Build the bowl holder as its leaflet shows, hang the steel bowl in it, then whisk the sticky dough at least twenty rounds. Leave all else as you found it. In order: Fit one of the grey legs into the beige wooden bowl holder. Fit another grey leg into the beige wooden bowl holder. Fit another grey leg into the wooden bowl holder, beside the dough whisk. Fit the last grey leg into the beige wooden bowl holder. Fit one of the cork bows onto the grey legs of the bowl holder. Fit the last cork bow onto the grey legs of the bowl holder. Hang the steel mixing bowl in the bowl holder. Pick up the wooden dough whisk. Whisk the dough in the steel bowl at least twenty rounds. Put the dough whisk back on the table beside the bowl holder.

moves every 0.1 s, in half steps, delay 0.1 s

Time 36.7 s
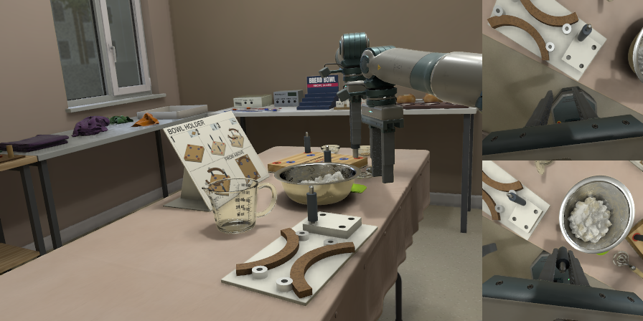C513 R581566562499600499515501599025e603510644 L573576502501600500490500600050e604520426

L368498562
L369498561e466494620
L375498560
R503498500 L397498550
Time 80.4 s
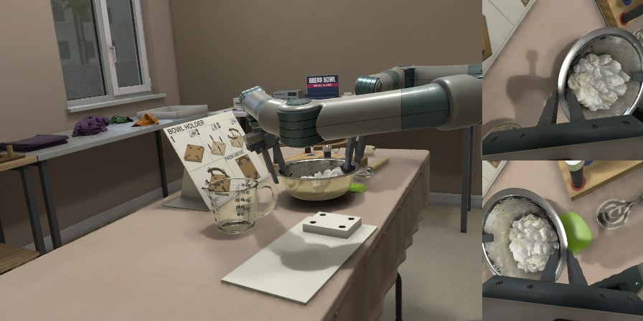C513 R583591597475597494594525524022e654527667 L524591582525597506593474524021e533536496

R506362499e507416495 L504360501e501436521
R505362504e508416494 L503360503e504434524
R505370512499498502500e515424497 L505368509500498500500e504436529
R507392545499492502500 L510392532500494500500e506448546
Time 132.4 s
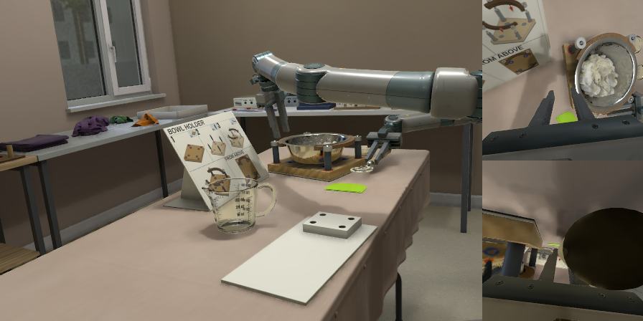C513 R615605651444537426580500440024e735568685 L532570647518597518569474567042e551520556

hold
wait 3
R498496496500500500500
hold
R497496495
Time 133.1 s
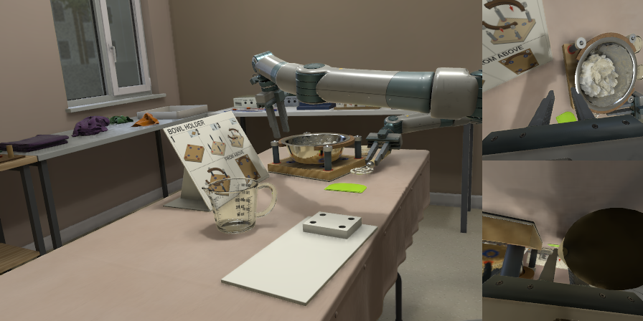C513 R614605651444537426580500440024e735568685 L532570647518597518569474567042e551520556

hold
hold
hold
R501504498
R501510498e494500501
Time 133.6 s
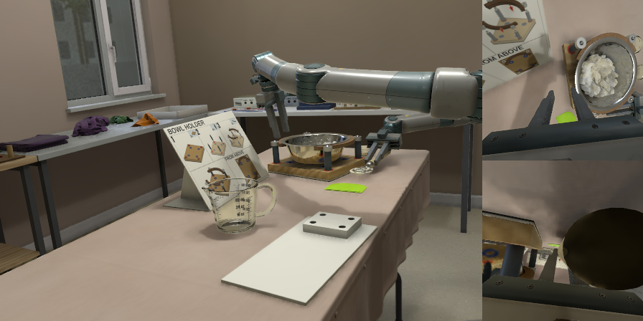C513 R614605651444537426580500440024e735568685 L532570647518597518569474567042e551520556

R501518498
R501520498
R500522497500500500500
R500520497
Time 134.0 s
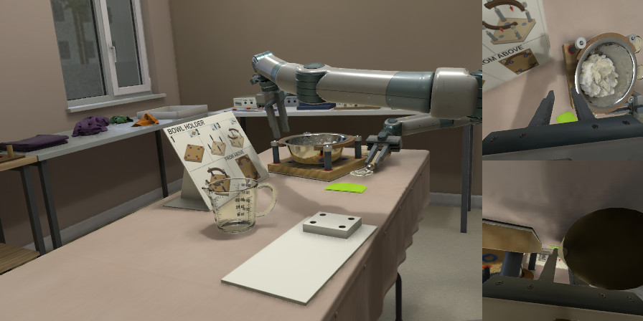C513 R614608651444537426580500440024e735569685 L532570647518597518569474567042e551520556

R500514497
hold
hold
hold
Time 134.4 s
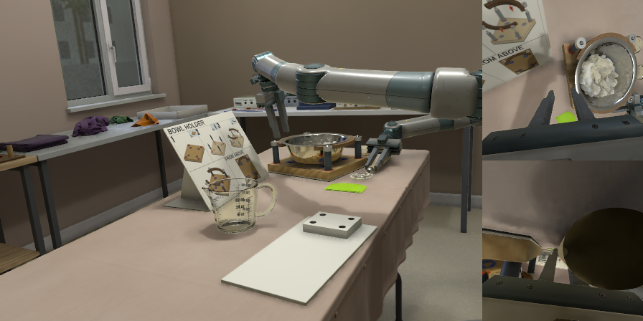C513 R614610651444537426580500440024e734570685 L532570647518597518569474567042e551520556

R500498497500500500532
hold
hold
hold
R503496497
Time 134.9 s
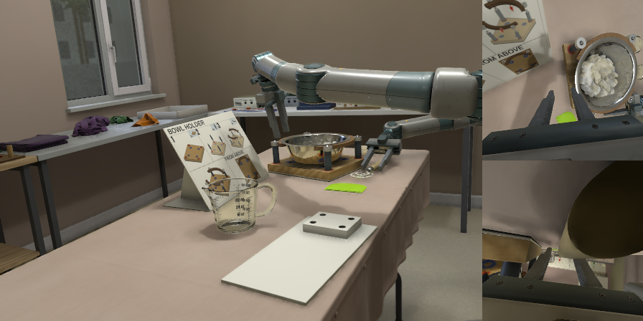C513 R614610651444536426580500440056e734570684 L532570647518597518569474567042e551520556

R503486497
R503470497
R503442497
R507418495
R513396490
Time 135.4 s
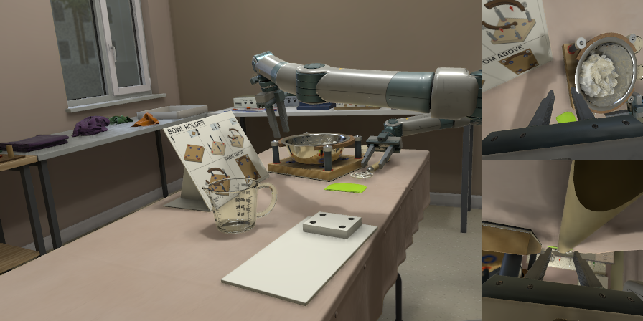C513 R615605651444536426580500440056e736567685 L532570647518597518569474567042e551520556

R523386485500500500524
R528386482
R531394481e529450509
R524414484e521460507
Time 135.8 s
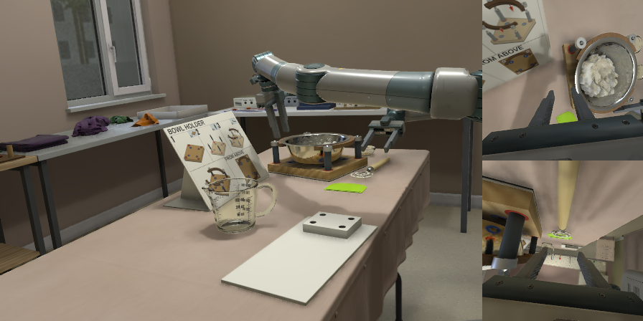C513 R618588649444537426580500440080e741559687 L532570647518597518569474567042e551520556

R519438487e512472505
R510466490e503486503
hold
hold
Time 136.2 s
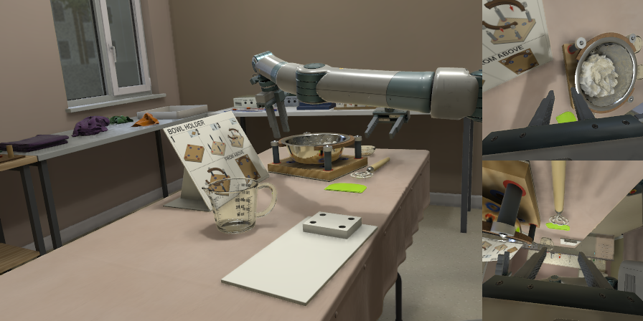C513 R621578647444537426580500440080e743555688 L532570647518597518569474567042e551520556

hold
hold
hold
hold
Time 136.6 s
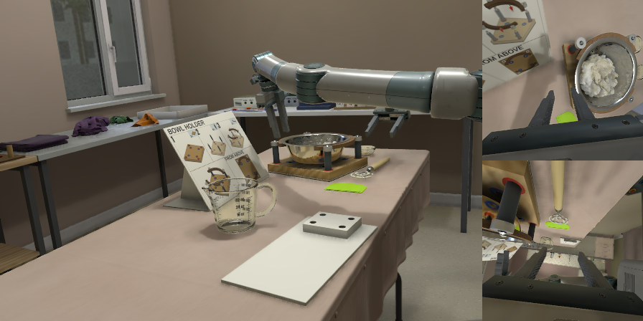C513 R621578647444536426580500440080e743555688 L532570647518597518569474567042e551520556

hold
hold
hold
hold
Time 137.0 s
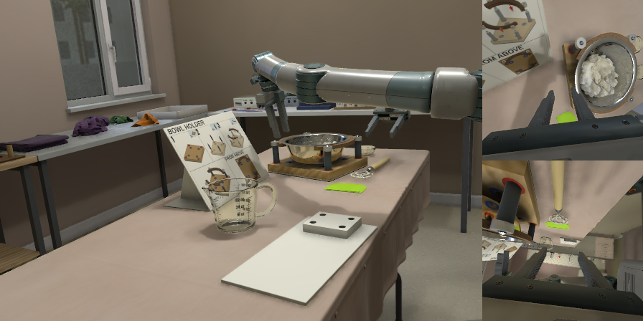C513 R621578647444536426580500440080e743555688 L532570647518597518569474567042e551520556

done
